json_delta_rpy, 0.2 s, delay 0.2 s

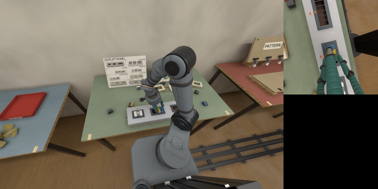R 381 -45 99, 0 -35 -94, -86 -47 18, 52. Base. Camera 15 156 762, 62 -11 -78, -17 -99 0

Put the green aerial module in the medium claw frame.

{"arm": {"position": {"x": -0.7, "y": 0.3, "z": -4.5}, "grip": 0.36}}
